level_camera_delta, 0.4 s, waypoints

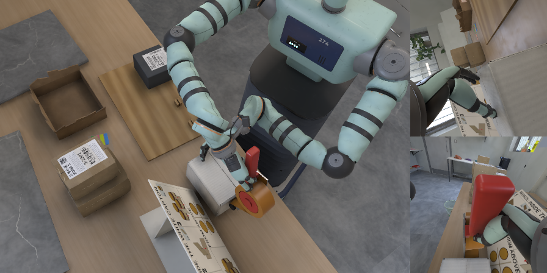R 208 1017 435, 53 84 13, 20 2 -98, 14, tips 2 27 103, 19 49 106, 4 59 106. L 135 1167 552, -11 56 -82, 99 5 -10, 73, tips 13 3 105, 18 -84 106, 4 -83 106. Base. Camera 1282, 7 88 48, 100 -8 0

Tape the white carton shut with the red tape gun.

R486476516491490494486t518529487i497478489m499480492 L499504498500500499485t506498500i502505500m500501500 B500500500
